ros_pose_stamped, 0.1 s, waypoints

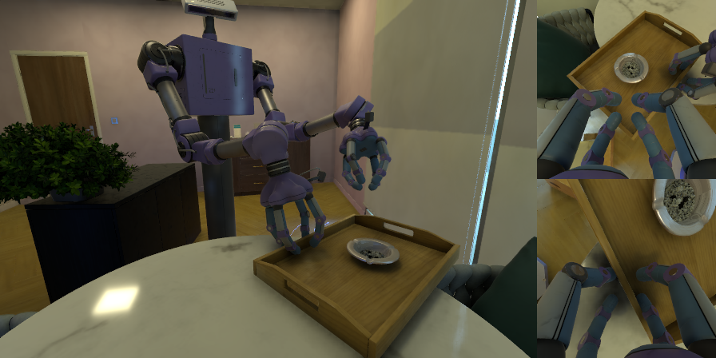R 707 -194 778, 31 6 -95, 32 -95 4, 50, tips 0 -35 179, 35 0 179, 2 34 179, -35 0 179. L 770 22 907, 42 -53 -74, -22 -85 48, 31, tips 0 25 179, 25 0 179, 0 -25 179, -25 0 179. Camera 1083 -641 1081, -72 66 -23, 68 73 -3
right_pose: {position: {x: 0.7069, y: -0.1937, z: 0.7784}, orientation: {x: -0.974, y: -0.161, z: -0.161, w: 0.006}}
right_gripper: {position: 0.0503}
right_thumb: {thumb_x: 0.0000, thumb_y: -0.0355, thumb_z: 0.1793}
right_index: {index_x: 0.0349, index_y: 0.0000, index_z: 0.1789}
right_middle: {middle_x: 0.0020, middle_y: 0.0344, middle_z: 0.1793}
right_ring: {ring_x: -0.0349, ring_y: 0.0001, ring_z: 0.1793}
left_pose: {position: {x: 0.7701, y: 0.0216, z: 0.9069}, orientation: {x: 0.931, y: -0.051, z: 0.242, w: 0.269}}
left_gripper: {position: 0.0306}
left_thumb: {thumb_x: 0.0000, thumb_y: 0.0252, thumb_z: 0.1787}
left_index: {index_x: 0.0250, index_y: 0.0005, index_z: 0.1790}
left_middle: {middle_x: 0.0004, middle_y: -0.0250, middle_z: 0.1789}
left_ring: {ring_x: -0.0253, ring_y: 0.0002, ring_z: 0.1791}

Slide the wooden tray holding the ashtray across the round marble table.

right_pose: {position: {x: 0.7160, y: -0.2037, z: 0.7784}, orientation: {x: -0.979, y: -0.123, z: -0.164, w: 0.001}}
right_gripper: {position: 0.0495}
right_thumb: {thumb_x: 0.0000, thumb_y: -0.0343, thumb_z: 0.1791}
right_index: {index_x: 0.0345, index_y: 0.0000, index_z: 0.1789}
right_middle: {middle_x: -0.0005, middle_y: 0.0345, middle_z: 0.1793}
right_ring: {ring_x: -0.0343, ring_y: -0.0001, ring_z: 0.1795}
left_pose: {position: {x: 0.7703, y: 0.0213, z: 0.9069}, orientation: {x: 0.931, y: -0.051, z: 0.242, w: 0.268}}
left_index: {index_x: 0.0248, index_y: 0.0006, index_z: 0.1783}
left_middle: {middle_x: 0.0004, middle_y: -0.0258, middle_z: 0.1788}
left_ring: {ring_x: -0.0252, ring_y: 0.0003, ring_z: 0.1792}
